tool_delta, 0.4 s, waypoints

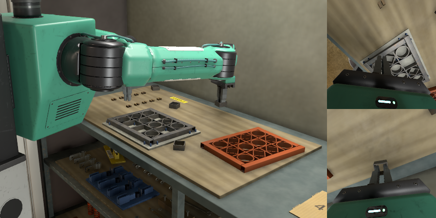R 247 492 1516, -1 100 0, -42 0 91, 13. L -140 458 1455, 1 100 1, 99 0 -11, 4. Base. Camera 1422, 0 33 94, 100 -1 0

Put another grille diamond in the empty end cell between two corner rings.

R554480484500500510503 L500500500500500500503 B500500500
